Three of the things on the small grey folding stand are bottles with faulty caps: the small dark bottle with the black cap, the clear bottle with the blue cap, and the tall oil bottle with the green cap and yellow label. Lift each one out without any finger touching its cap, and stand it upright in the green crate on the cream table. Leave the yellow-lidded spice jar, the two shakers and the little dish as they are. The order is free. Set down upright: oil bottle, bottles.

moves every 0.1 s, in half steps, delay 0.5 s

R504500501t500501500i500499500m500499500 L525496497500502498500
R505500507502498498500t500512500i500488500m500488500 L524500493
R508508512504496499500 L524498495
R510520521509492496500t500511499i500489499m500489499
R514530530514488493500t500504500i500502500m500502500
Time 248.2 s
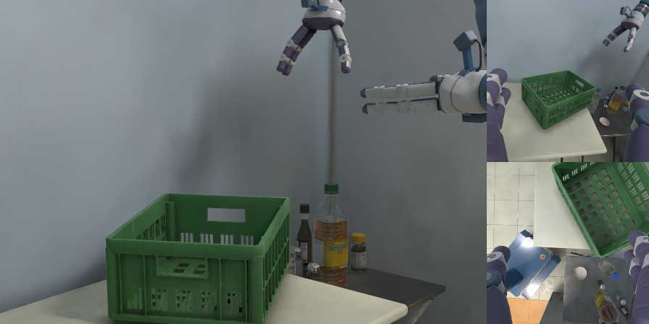C510 R541525666479591465419504559126t500425646i512574647m488574647e634444707 L564526546439505579578488561126t500575645i512426647m488426647e682499498

R516542538520482492500t500504502i500496501m500496501
R519554547526478491500t500499500i500497500m500497500
R519562553529474490500t500500499i500497499m500497499
R521564556529472490500t500502499i500498499m500498499
R521564556528472492500t500507501i500496501m500496501
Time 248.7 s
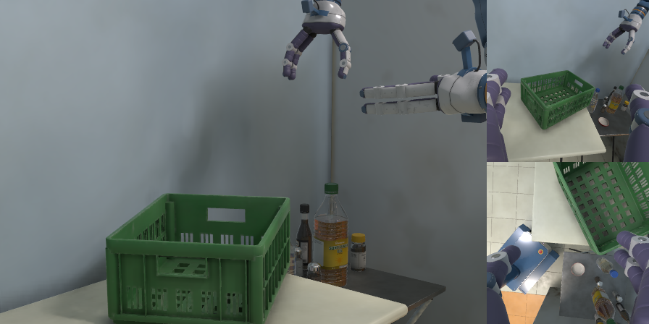C510 R542528668483593468417503556105t500438646i512561647m488561647e633445707 L564526546440506580579487560126t500575645i512426647m488426647e680496499

R521564556530472494500t500516501i500488501m500488501
R520566558529472496500t500502500i500497500m500497500
R518566557528470496500t500506500i500494500m500494500
R517564555525470497500t500492499i500507499m500507499
R516564557525468497500t500494499
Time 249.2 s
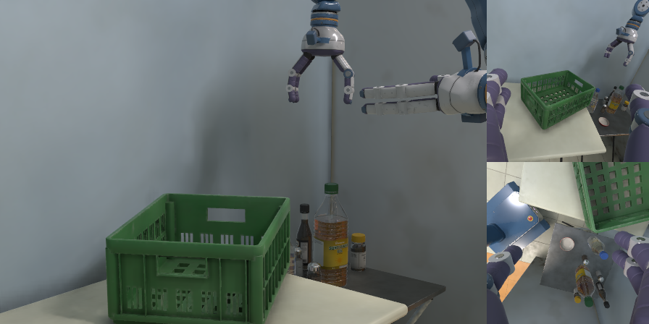C510 R546543680495599487407500537101t500440646i512559647m488559647e625448708 L564526546440506580579487560126t500575645i512426647m488426647e680496499

R514564556523468499500
R515566554523466499500
R515566552522466501500i500501500m500501500
R515568552522466503500
R514566550518466502500
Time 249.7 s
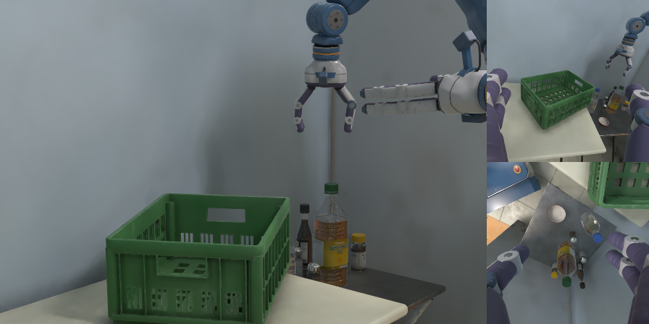C510 R550560694499600509401498510091t500446646i512554647m488554647e618452711 L564526546440506580579487560126t500575645i512426647m488426647e680496499

R512566550518464502500
R511564545516464503500
R510566541515464505500
R507564536513464505500
R505564532513462505500
